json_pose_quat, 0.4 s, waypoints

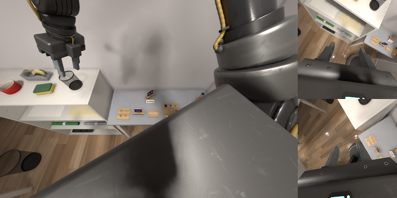R 495 83 527, 6 42 -90, 61 -73 -30, 49. L 373 469 476, 52 -21 -83, -24 -97 9, 70. Base. Head -30 60. Camera 109 -32 789, 43 -25 -87, -50 -87 0
{"right": {"position": [0.495, 0.083, 0.527], "rotation": [0.196, -0.926, -0.308, -0.098], "gripper": 0.049}, "left": {"position": [0.373, 0.469, 0.476], "rotation": [0.078, 0.950, -0.105, 0.284], "gripper": 0.070}, "base": [0.000, 0.000, 0.000], "head": [-0.523, 1.046]}

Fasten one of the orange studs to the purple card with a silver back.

{"right": {"position": [0.433, 0.075, 0.478], "rotation": [0.289, -0.923, -0.242, -0.077], "gripper": 0.018}, "left": {"position": [0.392, 0.444, 0.413], "rotation": [0.183, 0.953, 0.001, 0.242], "gripper": 0.030}}
